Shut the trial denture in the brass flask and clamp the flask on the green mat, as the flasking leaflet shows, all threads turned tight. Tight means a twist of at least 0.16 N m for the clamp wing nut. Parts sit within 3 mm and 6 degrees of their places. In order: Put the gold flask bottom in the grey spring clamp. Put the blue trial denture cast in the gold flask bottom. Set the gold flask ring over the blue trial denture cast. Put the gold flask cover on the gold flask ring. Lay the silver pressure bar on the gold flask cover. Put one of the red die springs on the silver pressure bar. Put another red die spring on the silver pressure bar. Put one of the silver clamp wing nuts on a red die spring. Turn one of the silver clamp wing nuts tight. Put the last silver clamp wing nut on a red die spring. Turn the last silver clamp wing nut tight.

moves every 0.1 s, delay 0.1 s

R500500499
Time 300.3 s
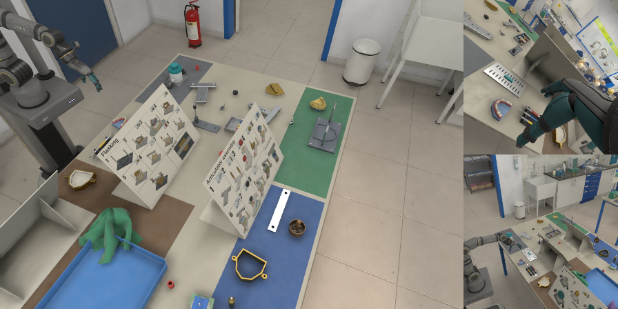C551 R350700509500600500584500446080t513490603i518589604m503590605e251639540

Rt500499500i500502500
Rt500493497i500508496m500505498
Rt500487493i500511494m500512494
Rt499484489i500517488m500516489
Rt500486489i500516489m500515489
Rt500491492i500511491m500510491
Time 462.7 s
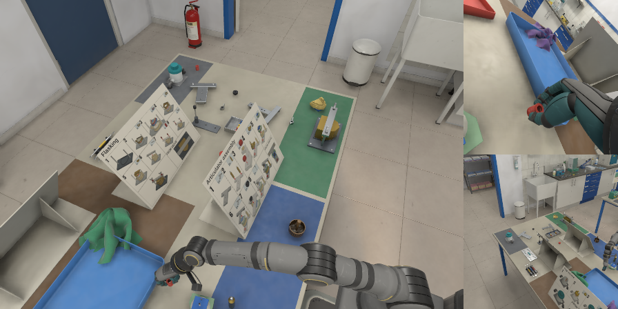C551 R448744320500600500400500490013t513525605i517552605m503550605e549679309

R516440491500505500500
R526443483500506500500
R535449478500506499500t500508498e535449475
R543455473500505499500t500509497i500494498e542449474
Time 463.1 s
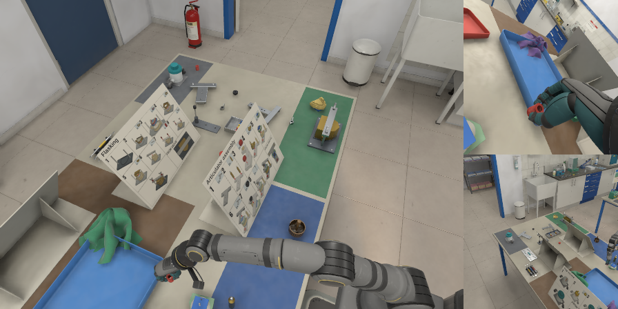C551 R455726316500600500400500496013t513526604i517552605m503550605e557665304

R546462473499504499500t501511497m501497499e545454477
R546466474499504500500t501510497
R542471477m500496498
R538474480500503499500m500496498
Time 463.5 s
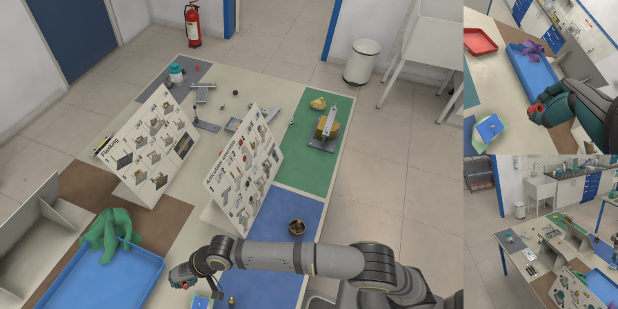C551 R469714307499600500400499501012t513526604i518551605m504551605e571651298

R530480486
R518487492
hold
hold
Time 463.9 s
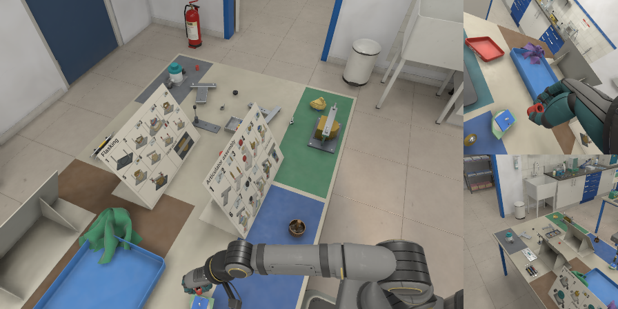C551 R476709303500600500400500502012t513526604i518551605m503550605e579646296

hold
hold
B500499500
B499496500
R501500501 B499491500
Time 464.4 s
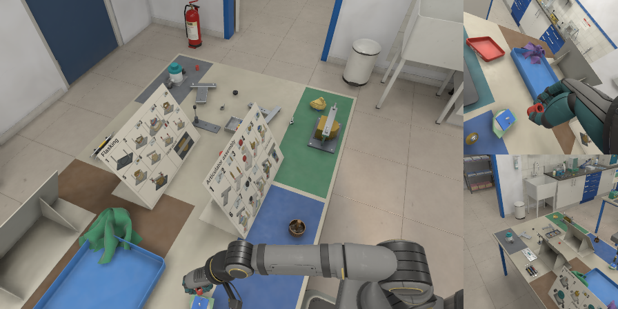C551 R476709303500600500400500502012t513526604i518551605m503550605e579646297

B498486500
B498481500
B497476500
B496471500
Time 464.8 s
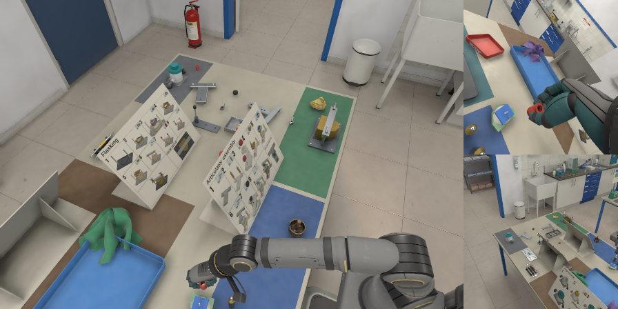C551 R480709309500600500400500502012t513526604i518551605m503550605e583646303

B496467500
B495463500
B495458500
B494454500
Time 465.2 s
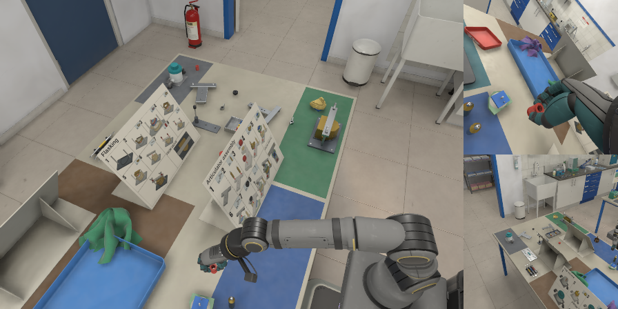C551 R487709321500600500400500502012t513526604i518551605m503550605e591646316

B494450500
B493446500
B492442500
B492439500
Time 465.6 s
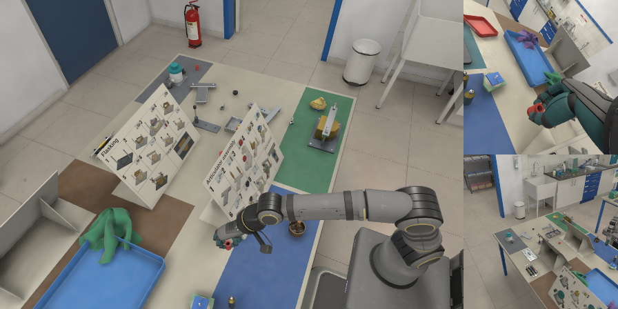C551 R498709339500600500400500502012t513526604i518551605m503550605e603646335

B492436500
B492433500
B491430500
B491428500
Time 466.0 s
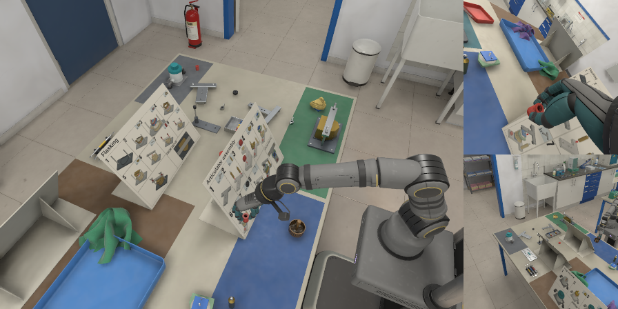C551 R512709362500600500400500502012t513526604i518551605m503550605e617646358

B490426500
B490425500
B490424499
B490422499
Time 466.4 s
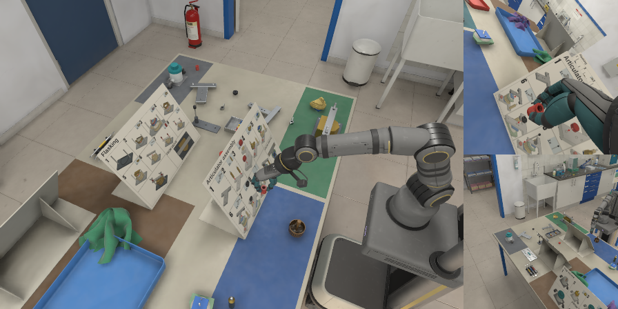C551 R529709388500600500400500502012t513526604i518551605m503550605e633646384

B490421500
B490421500
B490421500
B490421500
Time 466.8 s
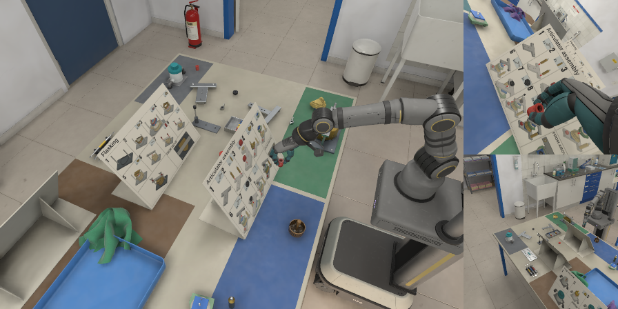C551 R546709416500600500400500503012t513526604i518551605m503550605e650646412

B490421500
B490422500
B490423500
Ri499493498 B491425500
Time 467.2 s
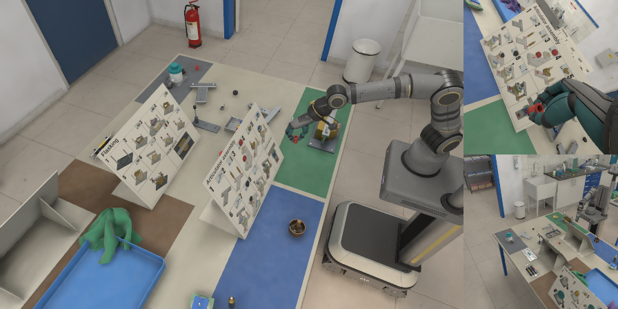C551 R563709444500600500400500503012t513526604i518551605m503550605e667646440

B491426500
B491428500
B491431500
B491434500
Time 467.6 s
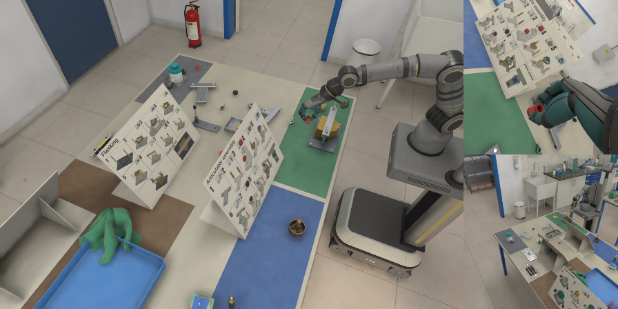C551 R578709470500600500400500503012t513526604i517551605m503550605e683646465

B492436500
B492439500
B493442500
B493446500
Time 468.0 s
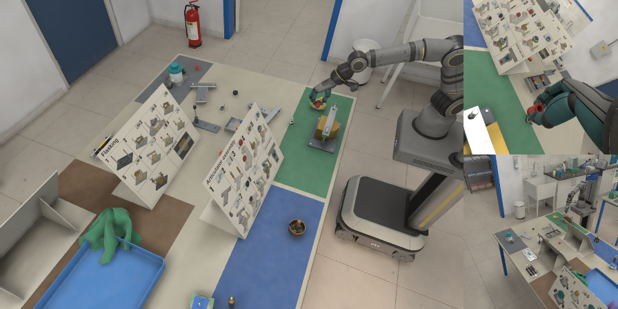C551 R592709492500600500400500503012t513526604i517551605m503550605e696646487

B494450500
B494454500
B494458500
B495463500
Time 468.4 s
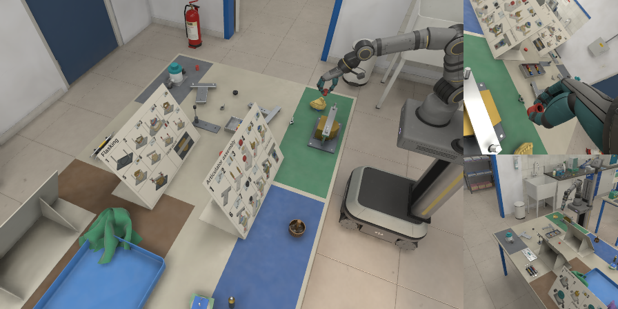C551 R603709509500600500400500503012t513526604i517551605m503550605e706646504

B496467500
B497472500
B497476500
B497481500
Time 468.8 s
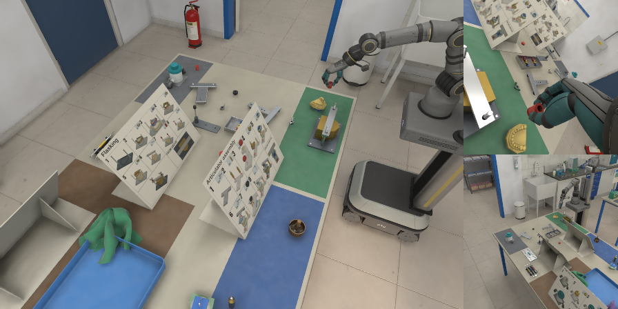C551 R610709521500600500400500503012t513526604i517551605m503550605e713646514

B498486500
B499491500
hold
B500497503
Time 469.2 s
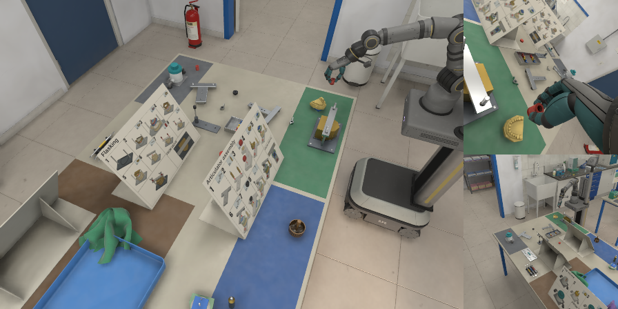C551 R612709525500600500400500503012t513526604i517551605m503550605e715646518

B500494508
B500488516
B500483523
B501477530
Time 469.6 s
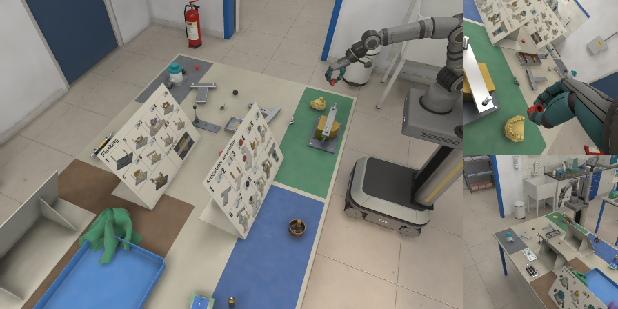C551 R613709523500600500400500499012t513526604i517551605m503550605e717646520

B501472537
B501467544
B502463550
B502458556
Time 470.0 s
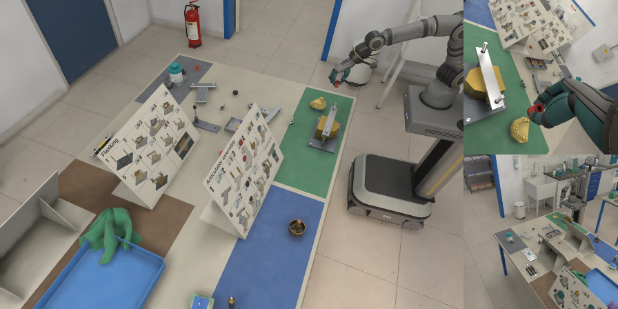C551 R618709519500600500401500488012t513526604i517551605m503550605e721646527

B503454562
B503450567
B503447571
B503444575
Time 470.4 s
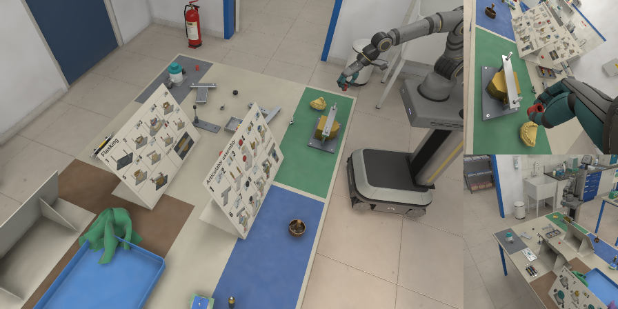C551 R626709512500600500404500471012t513526604i517551605m503550605e726646539

B504441579
B505438583
B505436586
B505435587
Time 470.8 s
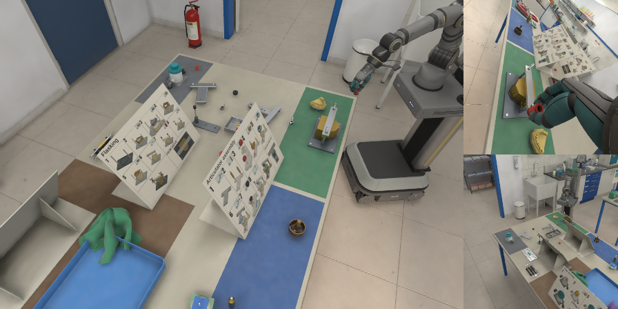C551 R638709505500600500414500450012t513526604i517551605m503550605e729646555

B505434588
B506433590
B506433590
B506434590
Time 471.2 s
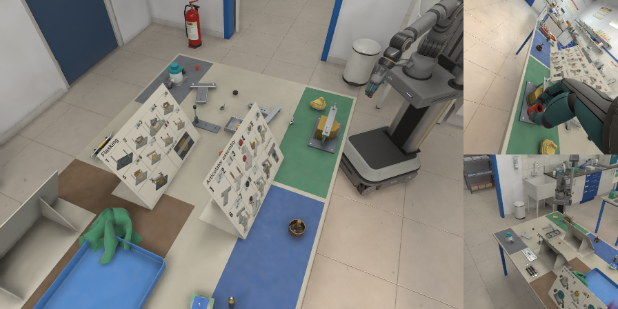C551 R653709501500600500429500430012t513526604i517551605m503550605e728646572

B505434588
B505435587
B505437585
B505439582
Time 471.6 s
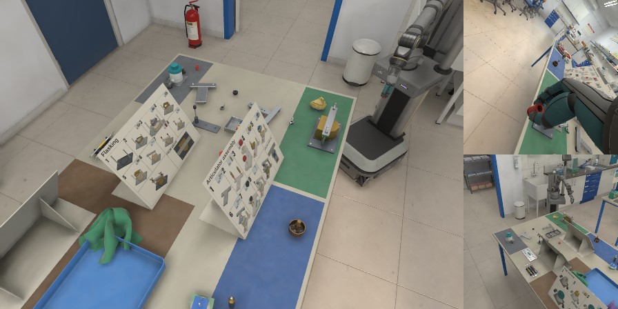C551 R668709501500600500449500414012t513526604i517551605m503550605e723646589

B504441579
B504444575
B503447571
B503451566
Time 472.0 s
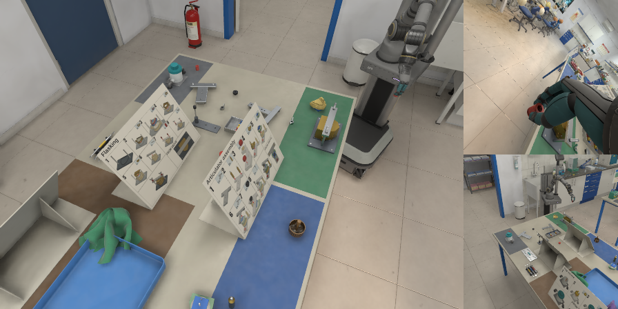C551 R681709504500600500469500405012t513526604i517551605m503550605e716646601

B503455561
B503459555
B502463549
B501468543
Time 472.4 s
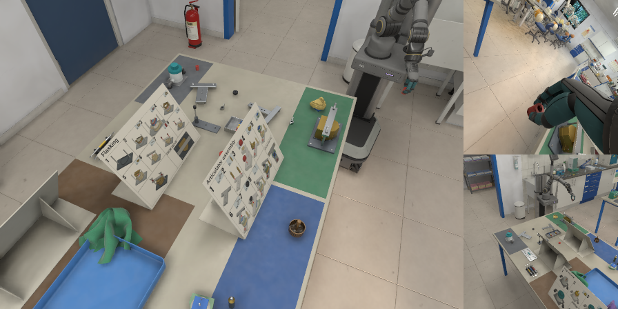C551 R690709508500600500486500401012t513526604i517551605m503550605e708646610

B501473537
B500478530
B500483523
B500489515
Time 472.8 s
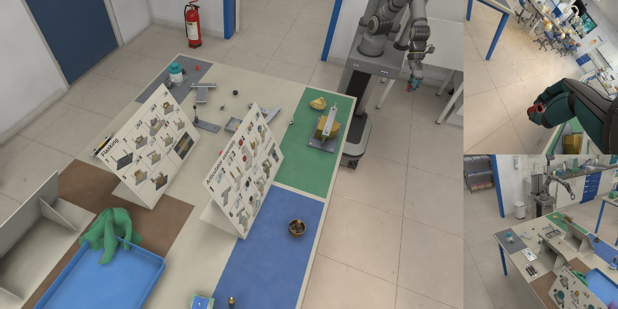C551 R695709511500600500496500400012t513526604i517551605m503550605e704646614

B500494508
B501496502
B503491500
B505481499
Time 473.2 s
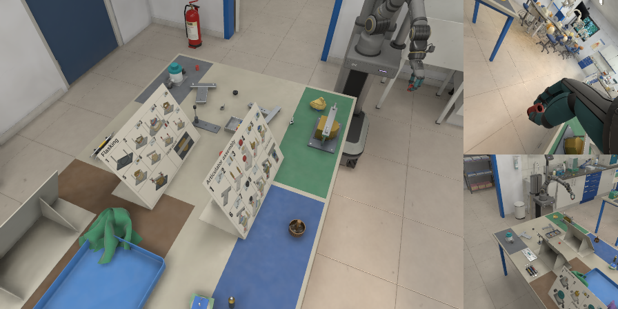C551 R696709512500600500498500400012t513526604i517551605m503550605e702646615

B508471500
B510462500
Rt500509497i500492497m501497499 B513454500
B515446500
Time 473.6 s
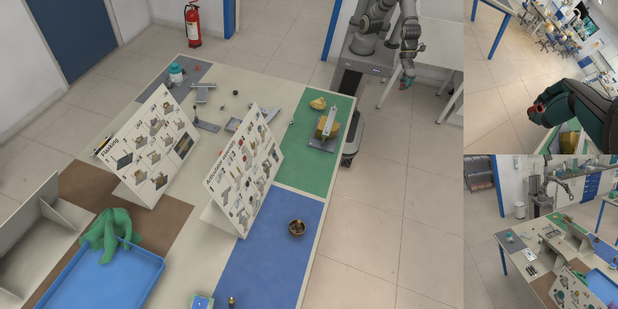C551 R682709514500600500498500400012t513526604i517551605m503550605e686646617

B517440500
B518435500
B519432500
B519430500
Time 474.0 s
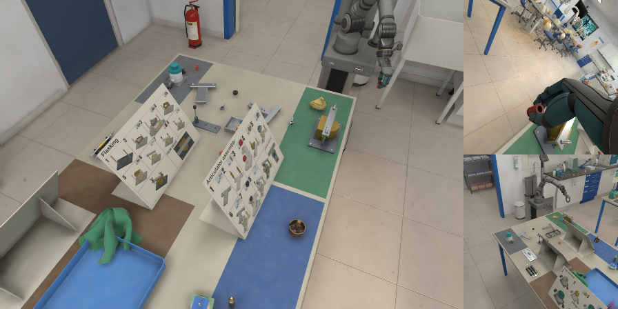C551 R657709518500600500498500400012t512525604i518550605m504551605e660646621

B519430500
B519431500
B518433500
B517437500
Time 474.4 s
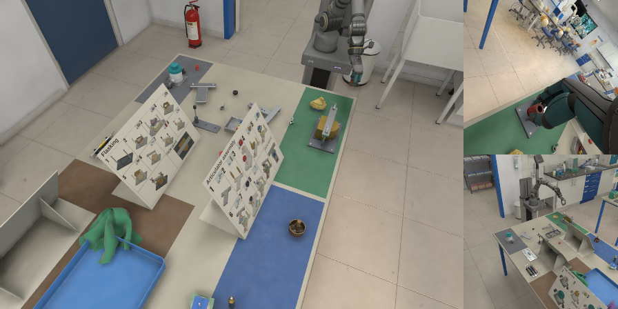C551 R627709523500600500498500400012t512525604i518550605m504551605e631646625

Rt502511498i499494498 B516442500
B515449499
B512456499
B510465500
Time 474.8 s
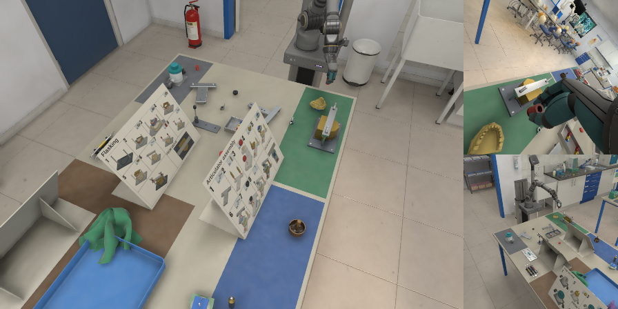C551 R603709526500600500498500400012t512525605i518551605m504551605e609646629

B507474500
B504484500
hold
hold
